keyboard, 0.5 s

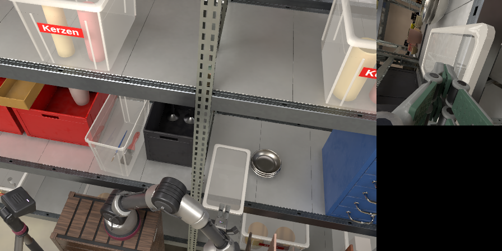R 205 1571 741, 26 25 93, -6 97 -25, 0. Camera 1626, 2 78 62, 100 -2 0

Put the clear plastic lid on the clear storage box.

> a59 f45 s8 i11 q3 l3 z47
